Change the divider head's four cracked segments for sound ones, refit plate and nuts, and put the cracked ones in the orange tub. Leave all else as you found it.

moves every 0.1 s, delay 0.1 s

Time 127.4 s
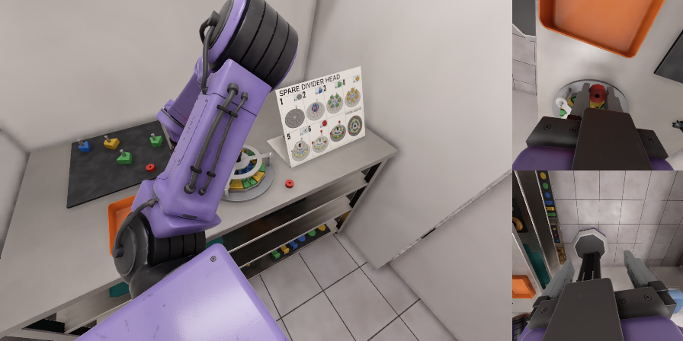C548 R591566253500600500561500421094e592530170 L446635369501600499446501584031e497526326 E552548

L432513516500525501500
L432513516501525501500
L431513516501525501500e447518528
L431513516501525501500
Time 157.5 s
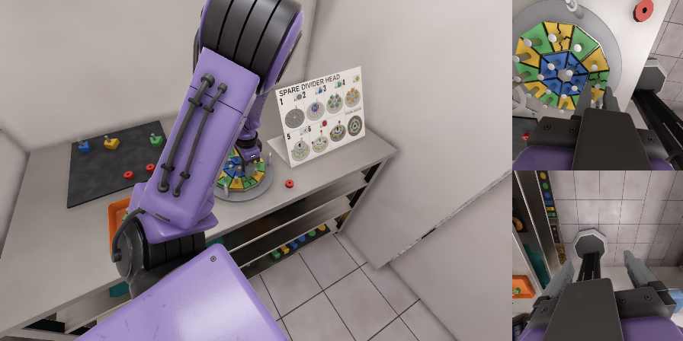C548 R591566253500600500561500421094e591530171 L492638375500600500541500409024e497521319 E552548

L500516500
L500525500
L500527500
L500521501
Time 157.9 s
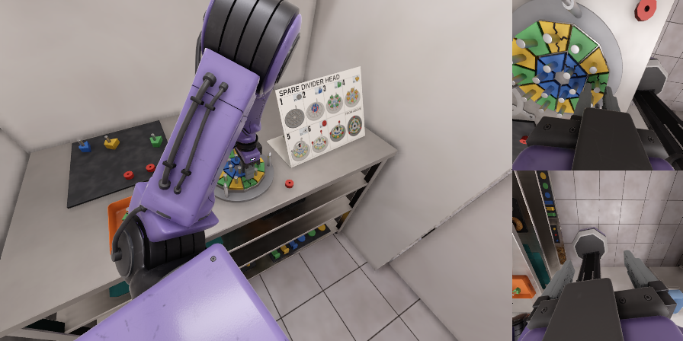C548 R591566253500600500561500421094e591530171 L492643375500600500541500409024e497524323 E552548

L500513500
hold
hold
hold
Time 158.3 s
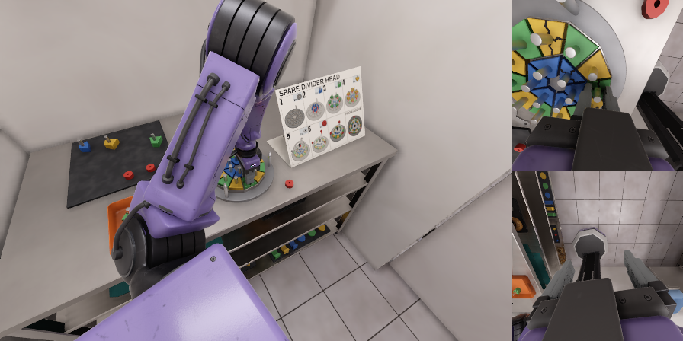C548 R591566253500600500561500421094e591530171 L492648375500600500541500409024e497525325 E552548

L500500500500500500476
hold
hold
hold
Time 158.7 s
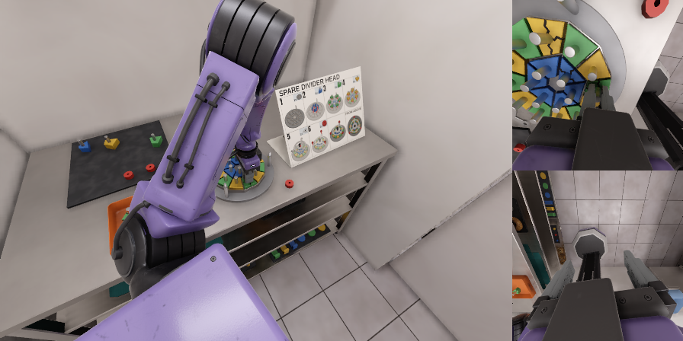C548 R591566253500600500561500421094e591530171 L492648375500600500541500409012e497525326 E552548

L500499500
L500495500
L500490500
L500483500
L500477500
L500471500e501488481
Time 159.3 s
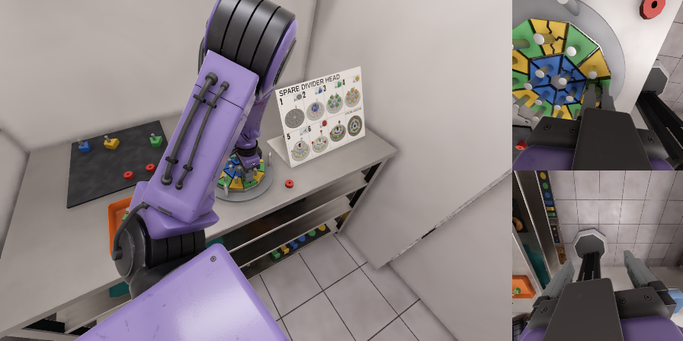C548 R591566253500600500561500421094e591530171 L492644375500600500541500409012e497523322 E552548

L500467500e501487478
L500468500e500488479
L500473500e499490483
L500483500e499494489
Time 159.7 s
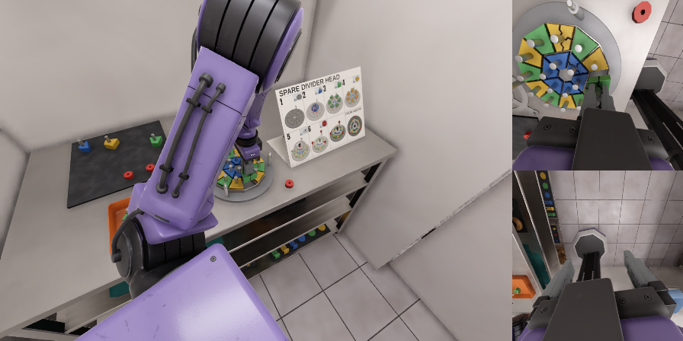C548 R591567253500600500561500421094e591530171 L492635375500600501541501409012e497520317 E552548

Le500497495
hold
L500499500
hold
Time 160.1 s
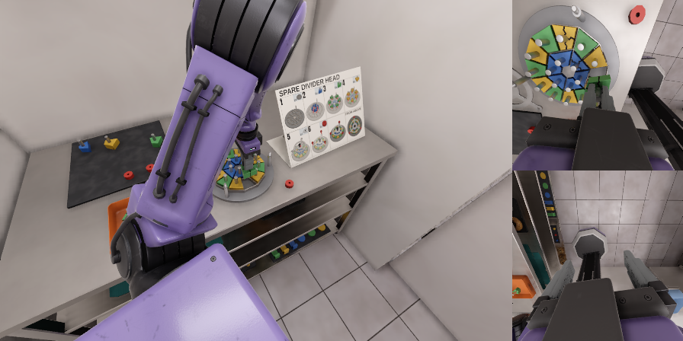C548 R591567253500600500561500421094e591530171 L492631375500600500541500409012e497518314 E552548

hold
L495492498500501500500
L488485496
L471481491500502500500
L453482485500502500500
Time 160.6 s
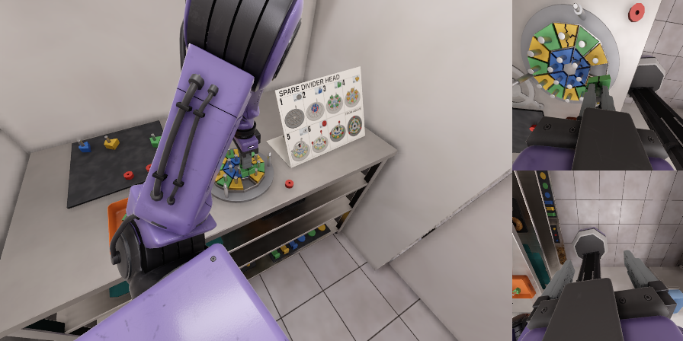C548 R591567253500600500561500421094e591530170 L488627374500600500540501408012e494516312 E552548

L439488481500503500500e472485491
L433494479500504500500e472488494
L431499478499504500500e481494499
L431500478499504501500e491499503
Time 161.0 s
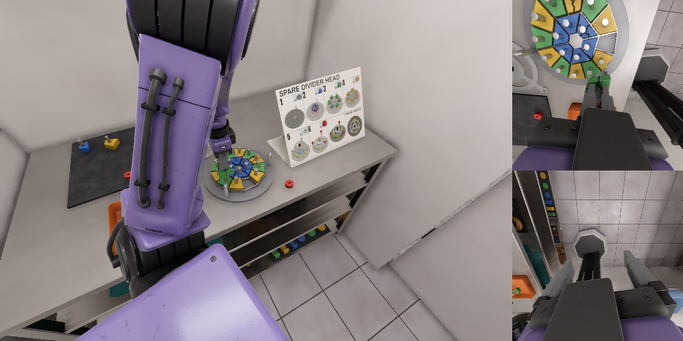C548 R591567253500600500561500421094e592530171 L467624368501600501536500407012e485511309 E552548

L431500478500504501500e497502508
L431500478500504501500e496503513
L430500478500504501500e490504517
L430503478500503501500e485506522
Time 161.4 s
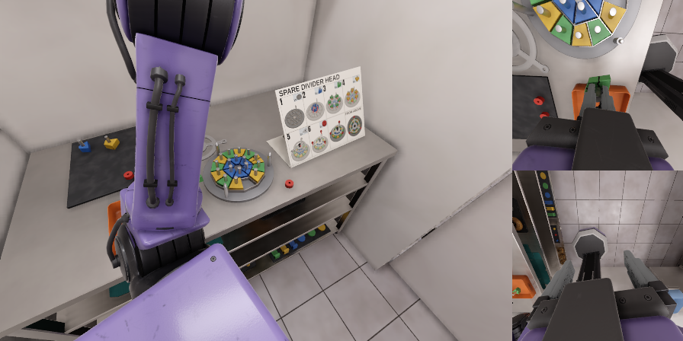C548 R591567253500600500561500421094e591530171 L444624361501600500532500405012e481512313 E552548

L433513479500503501500e475508528
L439526481500503502500e469513536
L453544485500503502500e460518541
L466555490e455522540
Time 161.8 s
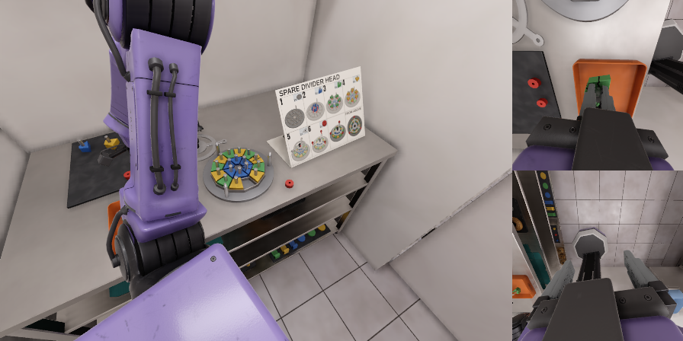C548 R591566253500600500561500421094e592530171 L424631355501600500529500404012e472515324 E552548

L481555495e457522533
L491547497e464520525
L497532499
L499519499
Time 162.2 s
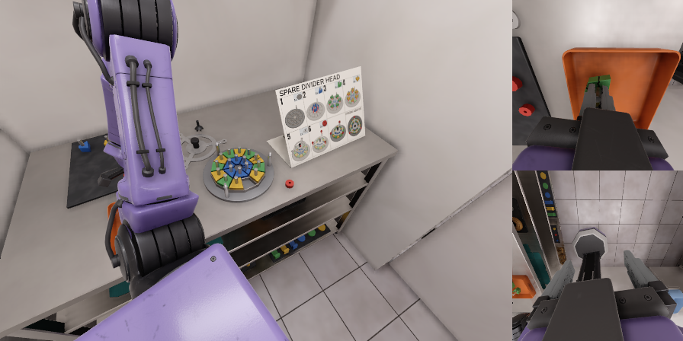C548 R591566253500600500561500421094e592530170 L419647353501600500528500404012e461520332 E552548

L500509500
L501505500
hold
L500502500500500500512
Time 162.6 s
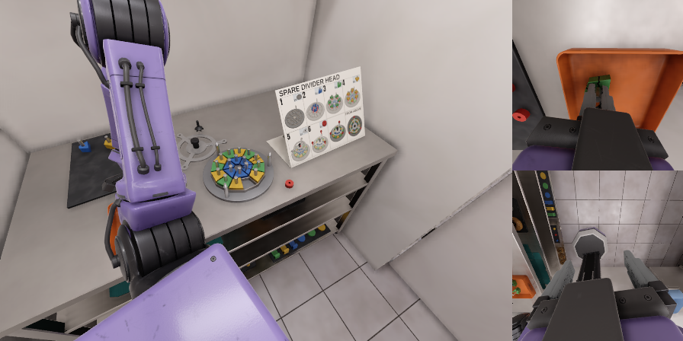C548 R591567253500600500561500421094e591530171 L419651353500600501528501404012e457523335 E552548

hold
hold
hold
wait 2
L500491500
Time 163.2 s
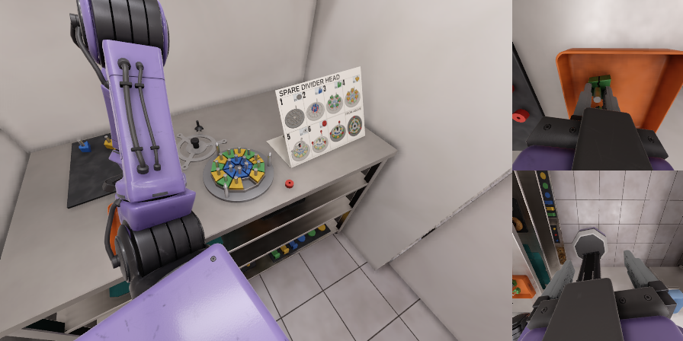C548 R591567253500600500561500421094e592530171 L419651353500600501528501404024e457523335 E552548

L500480501
L498464506500502501500
L495454513499505502500
L488457529499511504500e528496494
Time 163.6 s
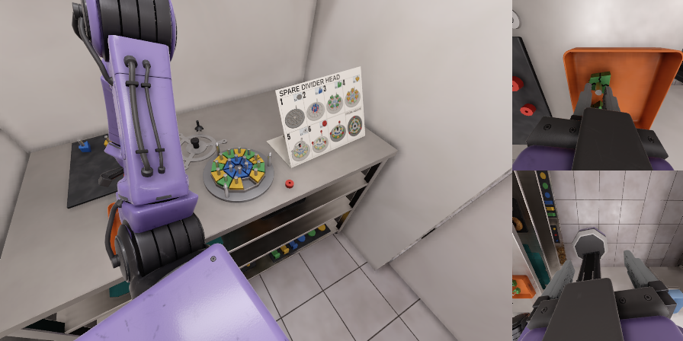C548 R591566253500600500561500421094e592530171 L419644354499600501527501404024e460521332 E552548

L482468545498517505500e518506507
L478482558499521507500e505515518
L476493564499522507500e496520524
L475498565500523508500e491523526
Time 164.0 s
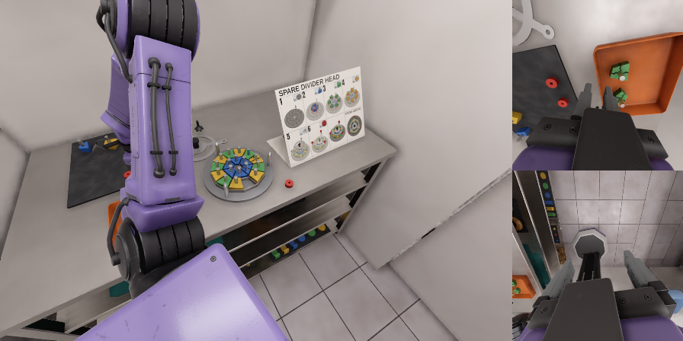C548 R591566253500600500561500421094e591530171 L413633369493600500508500400024e467521333 E552548

L475499565500523508500e488525526
L475499565501524508500e485526524
L475499565502524508500e483527522
L475500566503524508500
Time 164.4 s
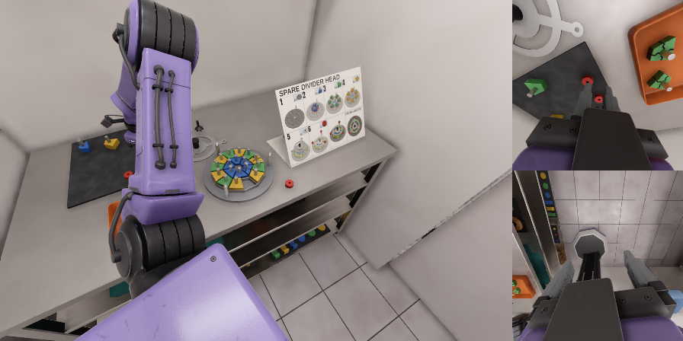C548 R591567253500600500561500421094e591530171 L404633393484599503478499402024e462531343 E552548

L475500567504523508500
L475500567505523508500
L475501567505523508500
L476504566505523508500
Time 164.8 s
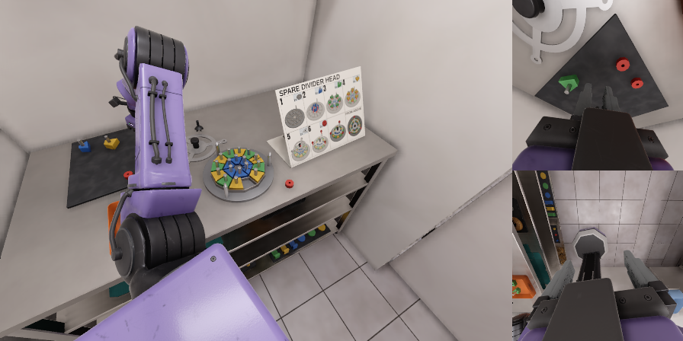C548 R591566253500600500561500421094e591530171 L396633415477597512453500412024e454542349 E552548

L478508562505522507500
L483513548505517505500
L488516531504511503500
L494512516503506502500
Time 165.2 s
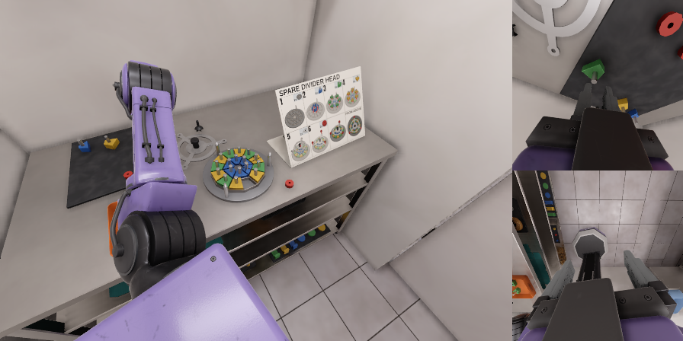C548 R591566253500600500561500421094e592530170 L390636433475595520435499424024e445556353 E552548

hold
hold
hold
hold
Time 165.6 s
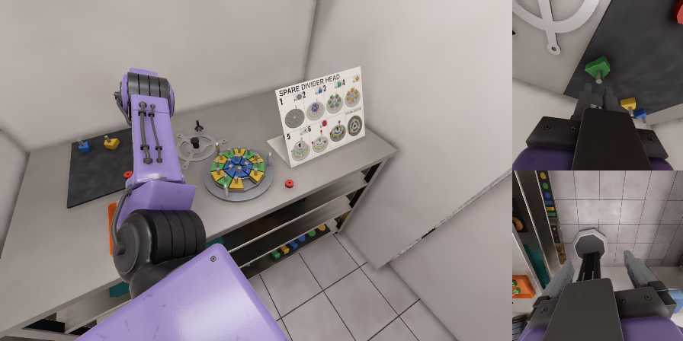C548 R591566253500600500561500421094e591530171 L389638435474594523434500425024e444558354 E552548

hold
L499508500
L500516499
L499525499
L499528499e499517504
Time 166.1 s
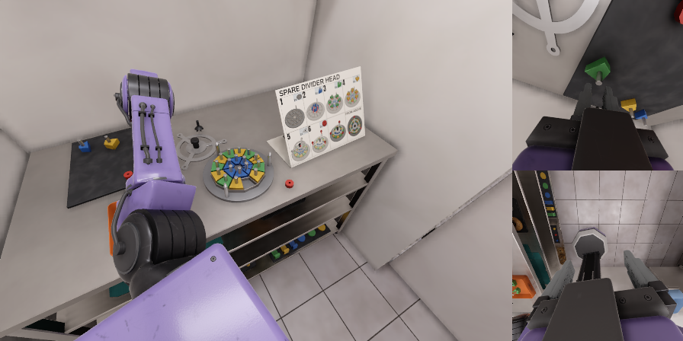C548 R591566253500600500561500421094e591530171 L389641435474594523434500425024e443560354 E552548

L499523499
L500513500
L501505500
hold
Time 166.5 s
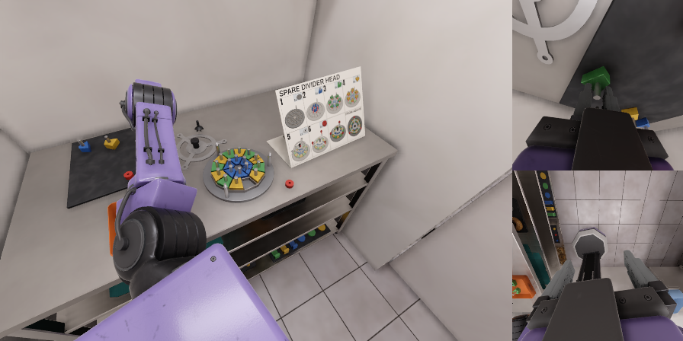C548 R591567253500600500561500421094e592530170 L389648434474594522434500425024e443565355 E552548

hold
L500500500500500500476
hold
hold
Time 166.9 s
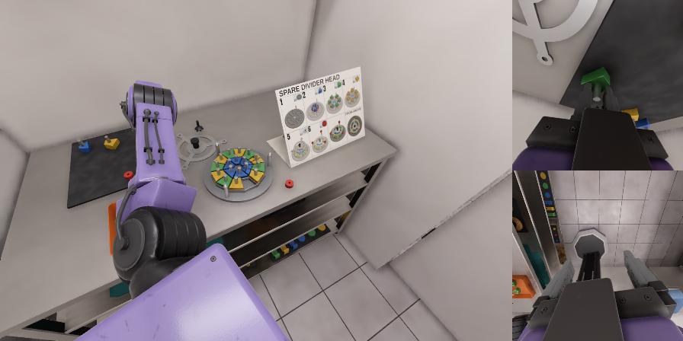C548 R591567253500600500561500421094e592530171 L389648434474594523434500425012e443565355 E552548

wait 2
L500496500
L500492499
L500486500
L500483499
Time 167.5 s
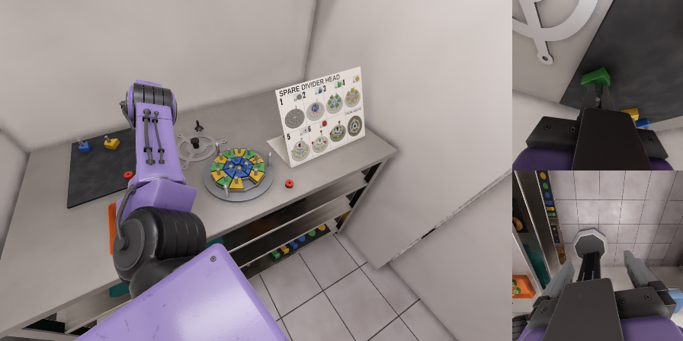C548 R591567253500600500561500421094e592530170 L389647434474594523434500425012e443563355 E552548

L500486500
hold
L500497500
hold
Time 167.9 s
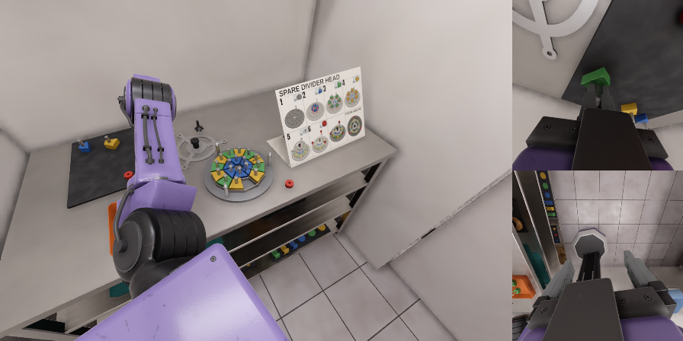C548 R591567253500600500561500421094e591530171 L389643434474594523434500425012e444561355 E552548

hold
hold
L502490498500498500500
L506480496500494500500
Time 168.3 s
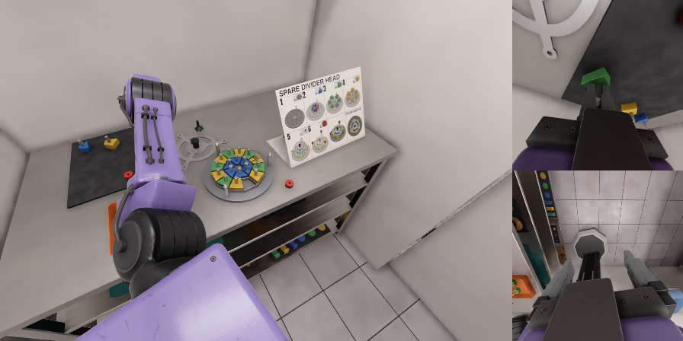C548 R591567253500600500561500421094e592530171 L389642434474594522434500425012e444561355 E552548

L519470488500481500500
L533467478500467500500
L547473469500453500500
L555483463499445500500e566484498
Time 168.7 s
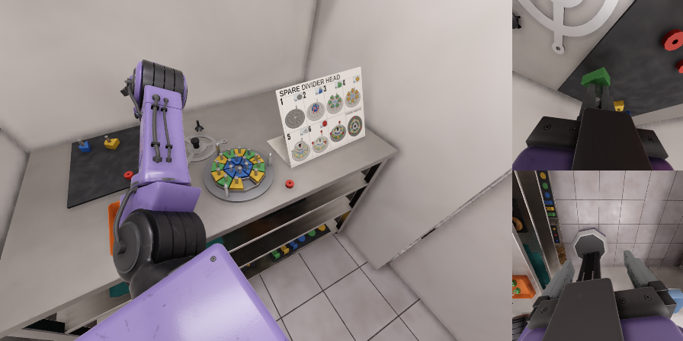C548 R591567253500600500561500421094e592530171 L398633429469594515460501408012e457551354 E552548

L560492460499440500500e563495498
L561497459499439499500e556500496
L563498459499438499500
L564498459499439499500
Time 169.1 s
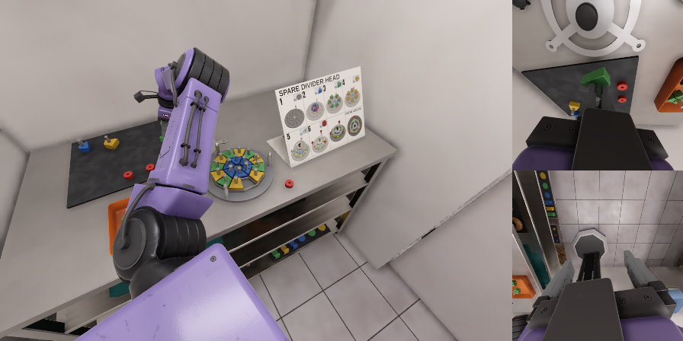C548 R591566253500600500561500421094e591530170 L418630415467594492527501404012e476549352 E552548

L565497459499439500500
L566497460499439500500
L566498461499438499500e524489487
L567498462499438499500e522486485
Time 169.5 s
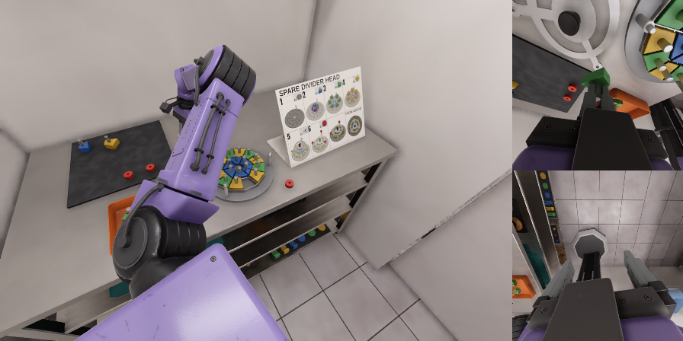C548 R591566253500600500561500421094e591530171 L439629402480594473583502444012e487546348 E552548

L567498463499438499500e520483482
L568497463499439499500e519479478
L568497464499439498500e519477474
L568497465499439498500e521476470
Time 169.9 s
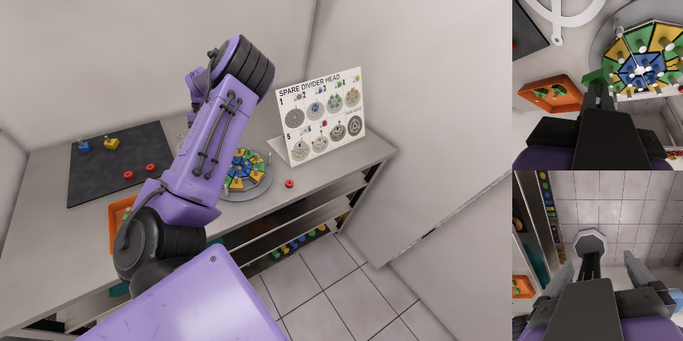C548 R591566253500600500561500421094e591530171 L461629390503594467599501512012e494539341 E552548

L567497466499439498500e522475466
L566499468499439499500e523476462
L562507470499443499500e523481463
L554516474499449499500e522490468
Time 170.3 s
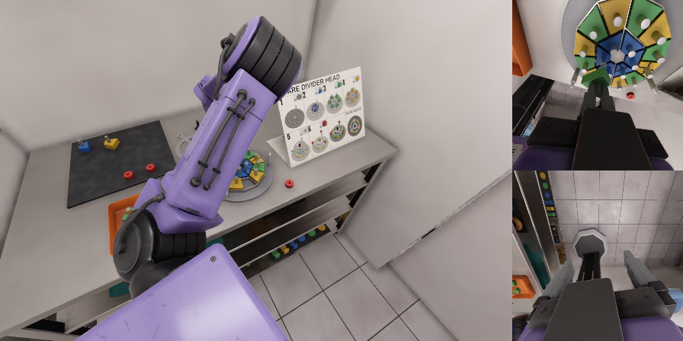C548 R591567253500600500561500421094e591530171 L483629379524594477569500573012e502532329 E552548

L536526482499466499500
L518530491499482499500
L506525497
L501516500500498500500
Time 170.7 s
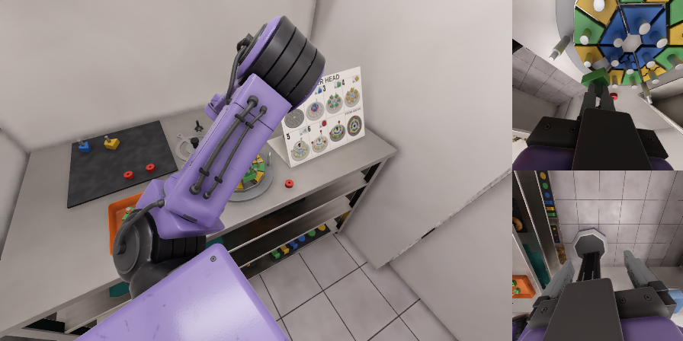C548 R591566253500600500561500421094e591530171 L492637374531594484544501590012e506532326 E552548

L500507500
hold
hold
hold
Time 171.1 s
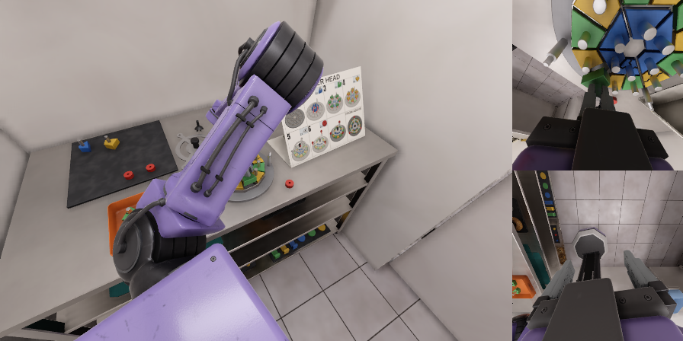C548 R591566253500600500561500421094e591530171 L492639374530594485544500590012e506533327 E552548

hold
hold
hold
L500500500
L500500501499500499500
